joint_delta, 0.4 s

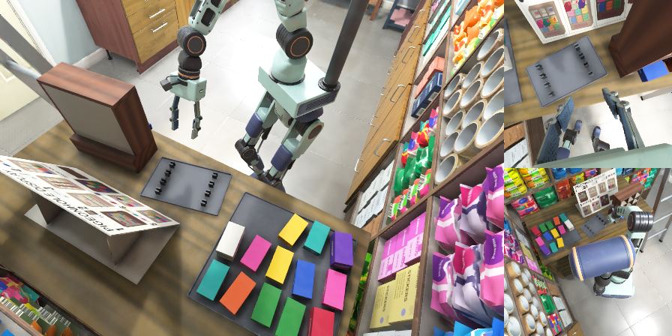R joints 14 18 18 122 8 24 -37, 502 60 997, 28 16 -94, 53 -85 1, 67. Torso joints 397. Base. Camera 669 684 1656, -35 -46 -82, -85 52 7

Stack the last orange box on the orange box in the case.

R296486444531433453731500 B500500500
